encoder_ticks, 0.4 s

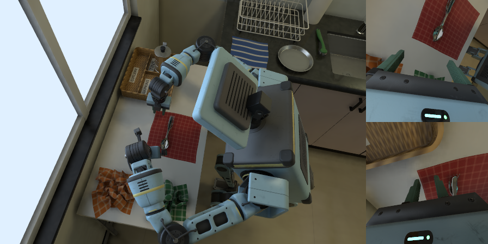R joints 131 32 -97 97 -85 87 -26, 539 -142 32, 1 -1 -100, -100 1 -1, 36. L joints 123 40 -73 99 109 -90 -15, 508 129 126, -11 -39 -92, -96 -20 20, 110. Torso joints 310. Base. Camera 369 554 1183, 3 -50 -87, -98 -19 7
3534,2412,946,3146,1085,3032,1756,36,3443,2507,1219,3173,3291,1026,1879,110,310,0,0,2048

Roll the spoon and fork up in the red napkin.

3531,2412,944,3146,1083,3030,1756,36,3538,2423,1096,3122,3247,994,1798,110,313,0,0,2048
